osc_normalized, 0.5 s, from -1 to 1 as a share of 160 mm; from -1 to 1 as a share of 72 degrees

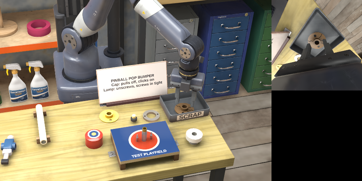R 404 331 40, 0 0 -100, 47 88 0, 43. Camera 1597 -119 1036, -78 18 -60, 21 98 2

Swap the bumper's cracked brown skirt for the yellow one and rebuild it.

[-0.005, -0.066, 0.252, -0.001, -0.001, -0.179, 0.16]
